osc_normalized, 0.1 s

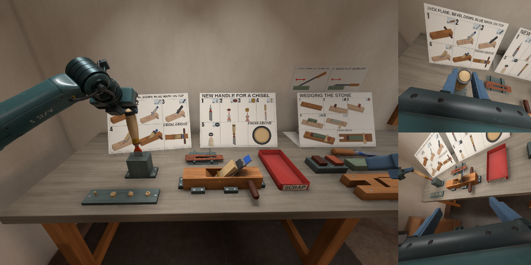R 258 -392 274, 70 37 -61, 11 -90 -43, 110. L 672 104 284, 78 -14 -61, -17 -99 1, 32. Base. Camera 117 -20 453, 88 -19 -44, -22 -98 0

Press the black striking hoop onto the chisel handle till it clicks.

[0.000, 0.000, 0.000, 0.000, 0.000, 0.000, -1.00, 0.000, 0.000, 0.028, 0.000, 0.000, 0.000, 1.00, 0.000, 0.000, 0.000]
